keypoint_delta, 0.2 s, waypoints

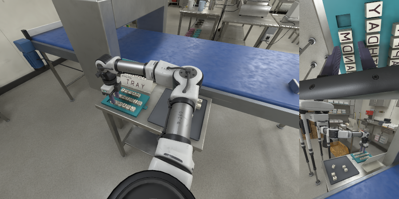R -195 510 502, 0 100 1, 34 -1 94, 35. Base. Head 2 46. Camera 560, 0 72 70, 100 0 0

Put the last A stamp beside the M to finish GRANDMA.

R546494491513501496487501502 B500500500
